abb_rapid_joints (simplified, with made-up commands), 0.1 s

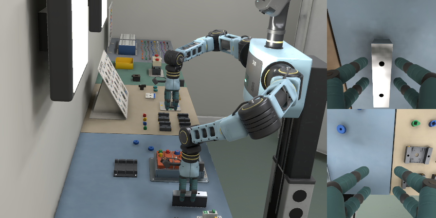R joints 82 77 -93 123 -97 82 -46, 387 -300 1050, 0 0 -100, 3 -100 0, 37, tips 19 -27 131, 19 27 131, -19 26 131, -19 -26 131. L joints 87 62 -122 119 -110 61 -30, 364 248 931, 0 0 -100, -5 -100 0, 41, tips 19 28 131, 19 -29 131, -19 -28 131, -19 28 131. Torso joints 844. Base. Camera 567 1490 1722, -8 -93 -36, -100 6 6
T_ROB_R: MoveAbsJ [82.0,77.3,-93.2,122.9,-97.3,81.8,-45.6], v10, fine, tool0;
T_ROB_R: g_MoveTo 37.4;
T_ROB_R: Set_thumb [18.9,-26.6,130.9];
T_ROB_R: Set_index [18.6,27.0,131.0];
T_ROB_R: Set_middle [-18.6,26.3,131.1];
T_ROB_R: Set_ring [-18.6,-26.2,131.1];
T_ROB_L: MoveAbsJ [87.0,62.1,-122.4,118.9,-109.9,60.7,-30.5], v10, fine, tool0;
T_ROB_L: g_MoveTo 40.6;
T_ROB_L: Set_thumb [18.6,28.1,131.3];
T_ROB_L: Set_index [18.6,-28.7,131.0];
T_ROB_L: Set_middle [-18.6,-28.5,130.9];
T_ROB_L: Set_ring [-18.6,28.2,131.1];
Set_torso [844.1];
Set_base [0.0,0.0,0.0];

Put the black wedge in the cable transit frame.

T_ROB_R: MoveAbsJ [82.1,77.4,-93.1,123.0,-97.2,81.9,-45.6], v10, fine, tool0;
T_ROB_R: g_MoveTo 37.7;
T_ROB_R: Set_thumb [18.9,-25.9,130.9];
T_ROB_R: Set_index [18.6,27.1,131.0];
T_ROB_R: Set_middle [-18.6,25.9,130.8];
T_ROB_R: Set_ring [-18.6,-25.7,130.7];
T_ROB_L: MoveAbsJ [86.9,61.6,-123.1,118.5,-110.4,59.9,-30.0], v50, fine, tool0;
T_ROB_L: g_MoveTo 17.6;
T_ROB_L: Set_thumb [18.6,16.9,131.2];
T_ROB_L: Set_index [18.6,-17.4,131.0];
T_ROB_L: Set_middle [-18.6,-17.1,130.9];
T_ROB_L: Set_ring [-18.6,16.8,131.1];
Set_torso [843.1];
Set_base [0.1,0.0,0.0];
